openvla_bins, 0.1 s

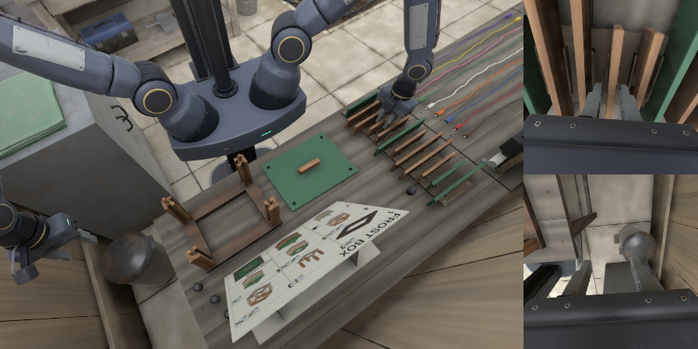R -442 177 603, 9 46 88, -84 51 -19, 56. L 430 -187 883, -3 53 85, 54 72 -43, 24. Base. Camera 777, -9 -46 -88

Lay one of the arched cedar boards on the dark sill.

128 128 128 128 128 128 131 128 128 128 128 128 128 56 128 128 128
